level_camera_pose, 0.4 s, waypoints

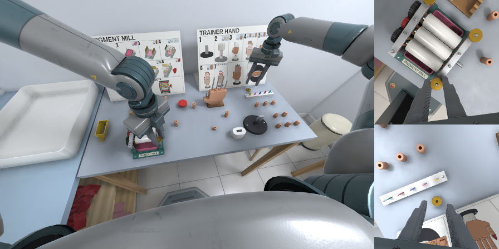R 367 438 598, 0 100 0, -93 0 36, 40. L -109 417 226, 0 100 0, 57 0 82, 24. Camera 499, 0 82 57, 100 0 0
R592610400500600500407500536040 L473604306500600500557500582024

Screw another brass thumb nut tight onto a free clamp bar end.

L473604307500600500599500511000
